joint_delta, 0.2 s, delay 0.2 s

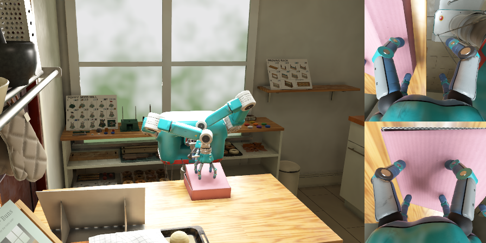R joints 115 29 -94 84 114 -76 -63, 461 -5 112, 0 1 -100, -72 69 1, 98, tips 0 -56 124, 56 0 124, 0 56 123, -56 0 123. L joints 135 32 -97 127 -67 57 -22, 268 20 115, 10 1 -100, -68 -73 -7, 102, tips 0 57 123, 58 0 123, 0 -58 124, -58 0 123. Torso joints 313. Base. Camera 2160 -434 891, -95 17 -27, 17 99 2

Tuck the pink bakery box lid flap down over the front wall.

R500500500500499501501499t500500500i499500500m500500501r500500500 L507473464504425478549501t500500501i500500500m500500500r499500500 B500500500
